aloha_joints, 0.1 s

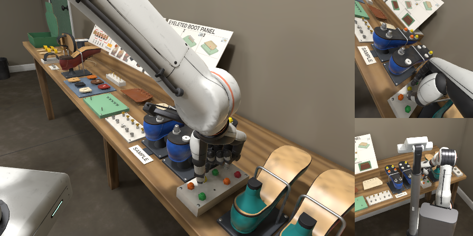R joints -14 13 121 44 42 -109, 513 235 55, -1 -1 -100, 37 93 -1, 8, tips 22 46 177, 22 87 178, 9 62 106, -14 57 94, -30 55 85. Torso joints 439. Base. Camera 458 -233 458, -4 88 -48, 100 8 6
[-0.241, 0.222, 2.120, 0.775, 0.737, -1.898, 0.06, 0.022, 0.046, 0.177, 0.022, 0.087, 0.178, 0.009, 0.062, 0.106, -0.014, 0.057, 0.094, -0.030, 0.055, 0.085, 0.439, 0.000, 0.000, 0.000]

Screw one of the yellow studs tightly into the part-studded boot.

[-0.244, 0.233, 2.111, 0.779, 0.734, -1.897, 0.06, 0.022, 0.046, 0.177, 0.022, 0.087, 0.178, 0.009, 0.062, 0.106, -0.014, 0.056, 0.094, -0.030, 0.055, 0.085, 0.439, 0.000, 0.000, 0.000]
